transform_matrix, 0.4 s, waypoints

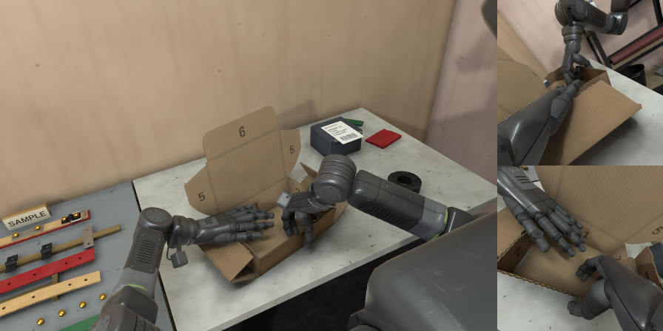R 474 -34 22, -16 9 -98, 99 6 -16, 49, tips 15 14 125, 24 79 126, 6 76 125, -10 40 66, -21 39 60. L 515 97 3, -10 -40 -91, -6 92 -40, 28, tips 56 -104 75, 26 -139 102, 4 -153 102, -18 -145 97, -41 -129 76. Base. Camera -41 252 658, 77 -27 -58, -40 -91 -10
right matrix: -0.043 0.986 -0.163 0.474 0.994 0.058 0.093 -0.034 0.101 -0.158 -0.982 0.022; gripper: 0.049; thumb: 0.015 0.014 0.125; index: 0.024 0.079 0.126; middle: 0.006 0.076 0.125; ring: -0.010 0.040 0.066; little: -0.021 0.039 0.060
left matrix: -0.993 -0.064 -0.103 0.515 -0.018 0.916 -0.400 0.097 0.120 -0.395 -0.911 0.003; gripper: 0.028; thumb: 0.056 -0.104 0.075; index: 0.026 -0.139 0.102; middle: 0.004 -0.153 0.102; ring: -0.018 -0.145 0.097; little: -0.041 -0.129 0.076
base: 0.000 0.000 0.000

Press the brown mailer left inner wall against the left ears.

right matrix: -0.038 0.979 -0.201 0.470 0.994 0.057 0.091 -0.036 0.100 -0.196 -0.975 0.010; gripper: 0.053; index: 0.024 0.081 0.126; middle: 0.006 0.083 0.128; ring: -0.010 0.040 0.065; little: -0.021 0.038 0.060
left matrix: -0.987 -0.125 -0.104 0.507 -0.074 0.913 -0.400 0.099 0.145 -0.387 -0.911 -0.001; thumb: 0.055 -0.104 0.075; index: 0.027 -0.144 0.097; middle: 0.005 -0.154 0.102; little: -0.041 -0.128 0.076
